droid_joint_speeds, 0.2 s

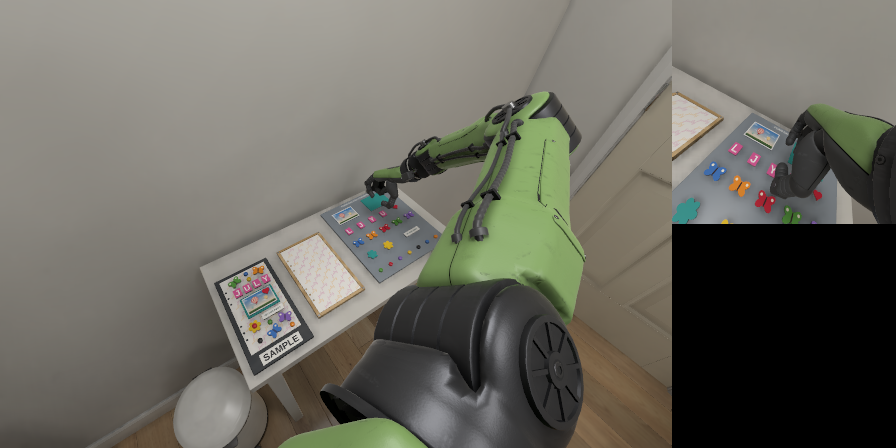R joints -52 95 65 28 114, 387 -614 90, 3 24 -97, 98 -21 -2, 18, tips 17 24 107, 17 70 108, 6 43 74, -10 40 66. Torso joints 731. Base. Head -51 48. Camera 99 -62 676, 42 -52 -75, -78 -63 0

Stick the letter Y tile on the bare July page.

[-0.01, 0.00, 0.00, -0.01, 0.00, 0.82, 0.000, 0.000, 0.000, 0.000, 0.000, 0.000, 0.000, 0.000, 0.000, 0.000, 0.000, 0.000, -0.100, 0.000, 0.000, 0.00, 0.00, 0.00]
